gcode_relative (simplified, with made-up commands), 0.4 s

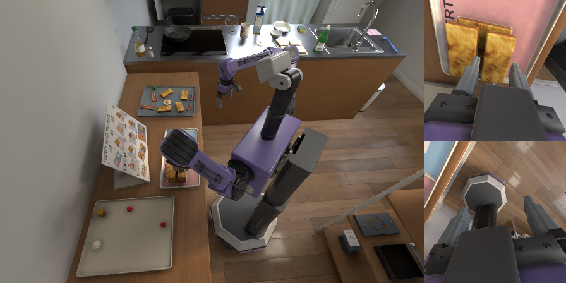R 379 -191 278, 0 0 -100, 0 -100 0, 94. L 383 210 82, 1 0 -100, -78 -63 0, 51. Base. Camera -46 565 1044, 33 -50 -80, -82 -57 2

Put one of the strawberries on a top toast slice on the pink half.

T2 G91 G1 X17.3 Y71.8 Z10.7 A-0.1 B0.4 C9.4 S41.4
